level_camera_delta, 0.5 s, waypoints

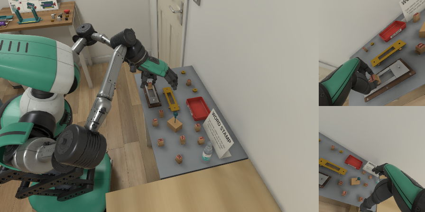R -11 489 586, 0 100 0, 100 0 10, 96, tips 15 -12 123, 21 106 124, 4 106 125, -13 107 122, -28 104 102. L -60 697 844, 0 100 0, -97 0 -23, 7, tips 15 -31 124, 15 -61 125, 6 -45 62, -10 -43 56, -22 -42 51. Camera 765, -1 72 69, 100 1 0

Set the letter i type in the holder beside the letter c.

R500500500 L501503500500499500493t502486496i502513496m500501501r500500500l500500500
